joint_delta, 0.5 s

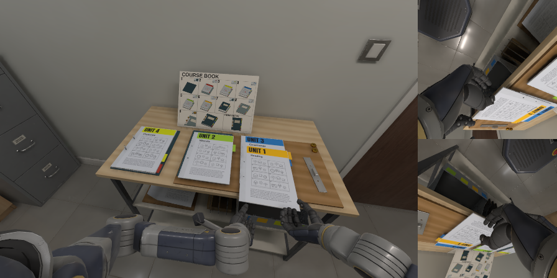R joints 90 73 -119 132 36 -44 -122, 417 -212 74, 95 19 -23, -27 25 -93, 26, tips 15 26 124, 21 67 125, 4 67 126, -13 68 122, -27 69 109. L joints 15 34 -93 112 0 -91 -115, 394 -53 32, 91 -32 -26, 25 -9 96, 26, tips 15 -27 124, 21 -68 126, 4 -67 126, -12 -68 122, -28 -70 109. Torso joints 525. Base. Camera 115 14 594, 73 14 -66, 19 -98 0

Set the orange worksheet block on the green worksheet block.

R527534380473372550376500t500500500i500500500r500500500 L506501497502502502497501t500500500i500500499m500500500r500499500l500500500
